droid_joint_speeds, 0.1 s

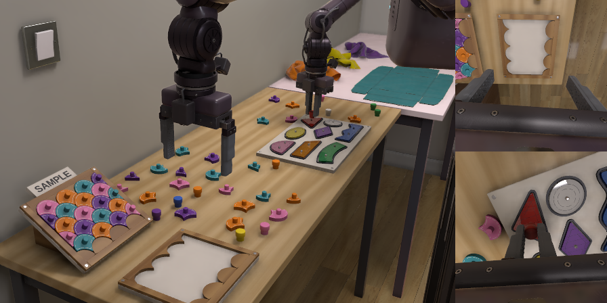R joints 76 89 -115 110 -52 -13 48, 302 -427 50, 0 0 -100, -86 51 0, 18. L joints 129 63 -142 98 -71 14 -172, 463 408 236, 0 0 -100, -93 36 0, 110. Torso joints 841. Base. Camera 251 1197 609, 18 -90 -40, -98 -20 1

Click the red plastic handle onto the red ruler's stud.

[-0.07, -0.09, -0.04, -0.09, 0.12, 0.00, -0.01, 1.00, 0.00, 0.00, 0.00, 0.00, 0.00, 0.00, 0.00, 0.00, 0.000, 0.000, 0.000, 0.00]
